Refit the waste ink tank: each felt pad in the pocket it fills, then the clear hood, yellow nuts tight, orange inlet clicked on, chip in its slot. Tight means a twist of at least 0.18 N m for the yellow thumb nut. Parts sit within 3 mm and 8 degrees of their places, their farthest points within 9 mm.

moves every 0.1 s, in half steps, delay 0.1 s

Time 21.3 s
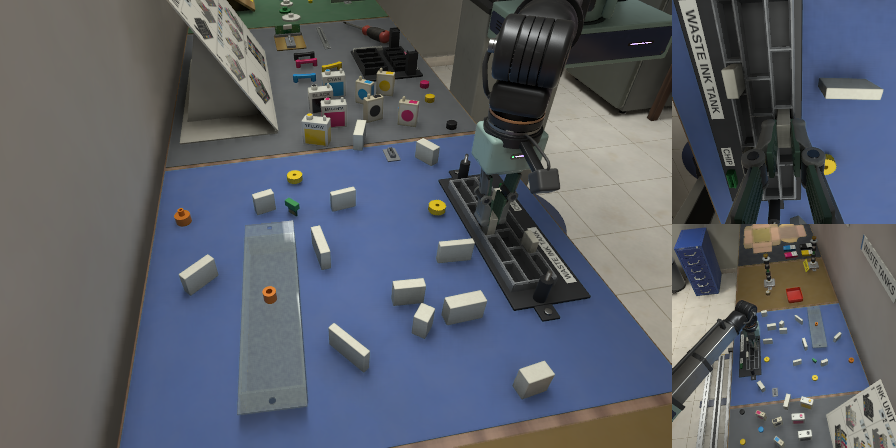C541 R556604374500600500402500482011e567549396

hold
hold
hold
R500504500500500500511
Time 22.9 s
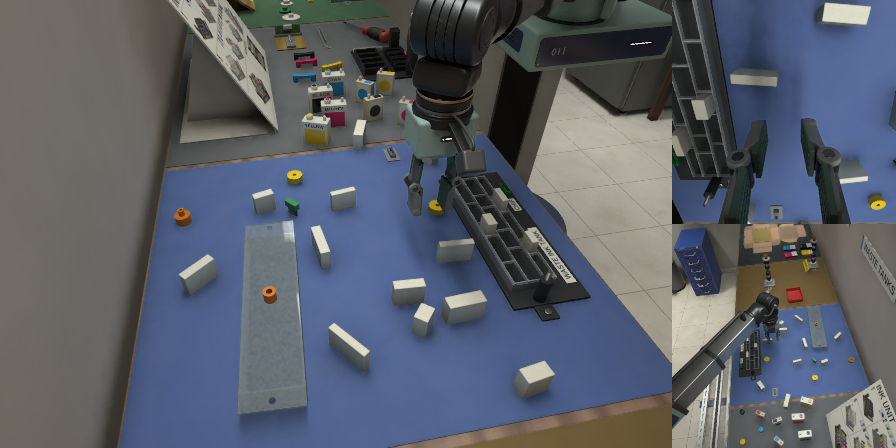C541 R530596370500600500402500478030e546541392

R345500482501492502500
R360504483
R381506486500496500500
R412510489498496501500
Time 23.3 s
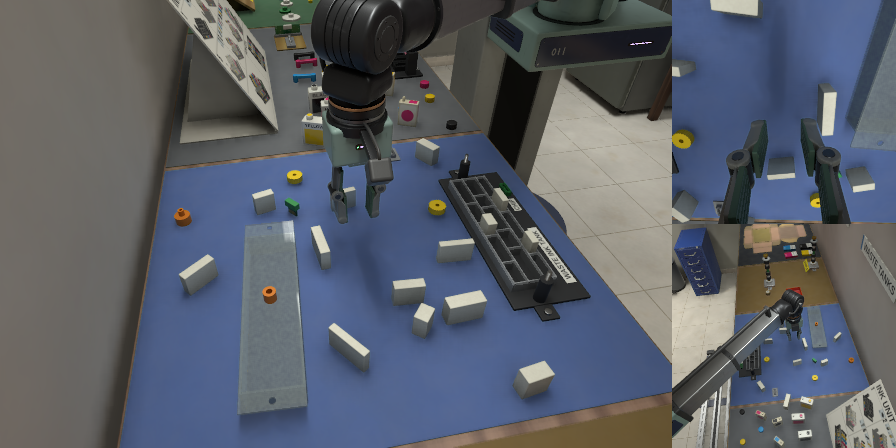C541 R506596367500600500403500474030e523541387

R438512492
hold
R483506499
hold
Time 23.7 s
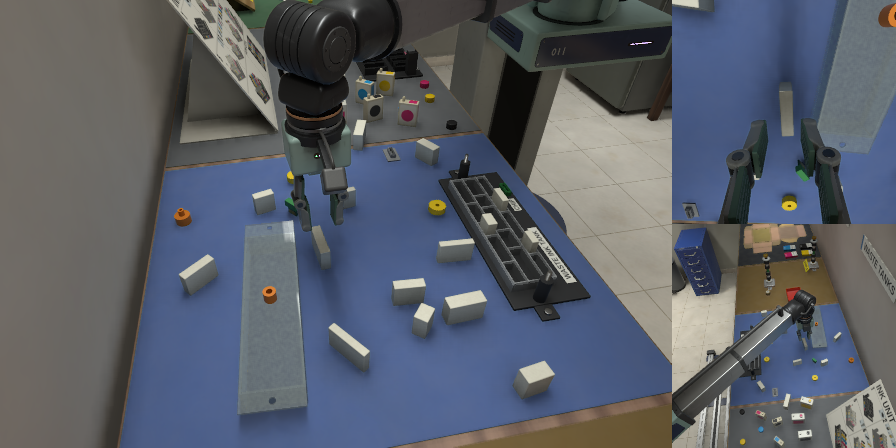C541 R496597366500600500404500473030e512542385

hold
R500500500
hold
R500502500
R502516499
R502534499
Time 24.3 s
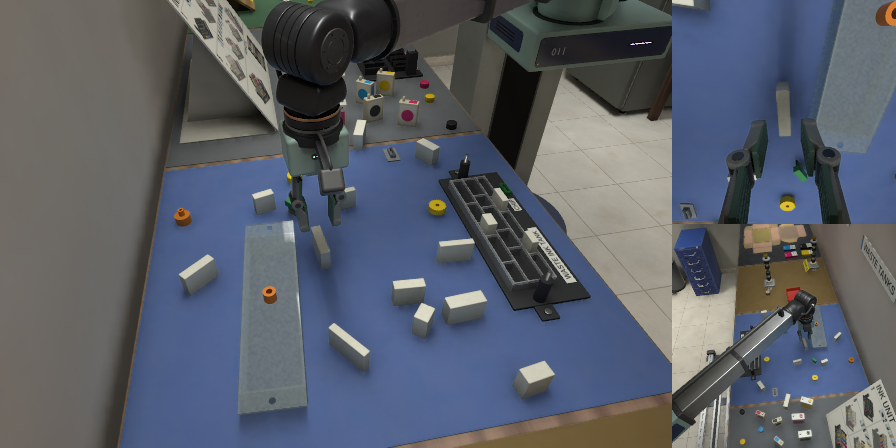C541 R495598366500600500404500473030e512543385

R502548499
R500550500
R500542500
R500530500500498500479
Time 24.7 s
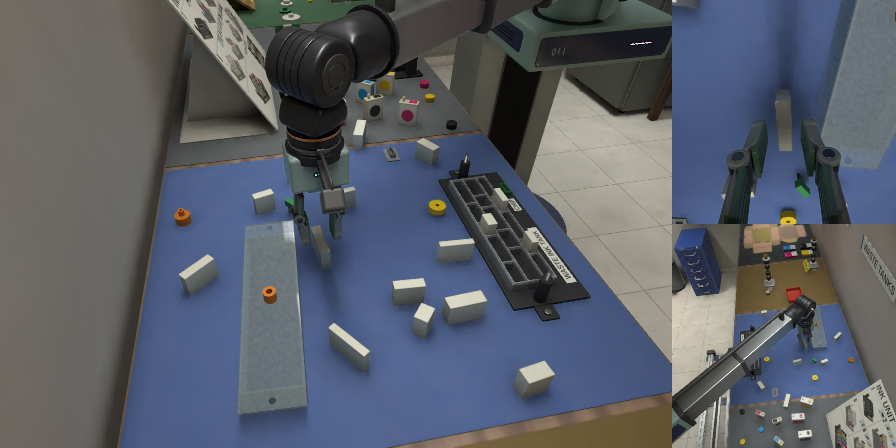C541 R496605366500600500404500473030e512548385

hold
R500510500
hold
hold
